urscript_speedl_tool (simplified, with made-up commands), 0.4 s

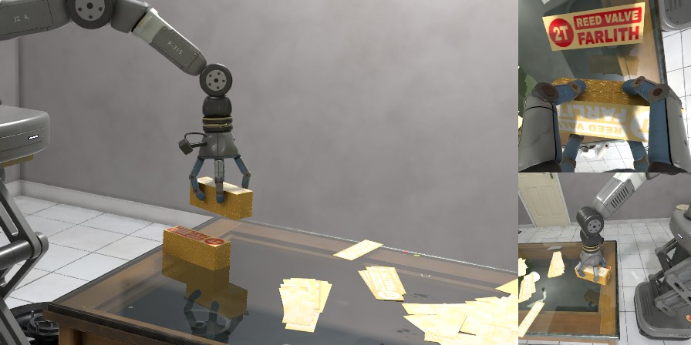R -52 442 1598, 9 99 -8, -1 9 100, 61, tips 0 -37 123, 37 0 123, 0 37 123, -36 0 123. Camera 554, 1 24 97, 100 -6 0

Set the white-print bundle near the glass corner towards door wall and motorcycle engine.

speedl(in_tool([0.033, -0.142, 0.018, 0.00, 0.00, -0.04]), a=5)
rq_move(162)
set_thumb([0.000, 0.000, 0.000])
set_index([0.002, 0.000, 0.000])
set_middle([0.000, -0.002, 0.000])
set_ring([0.000, 0.002, 0.000])
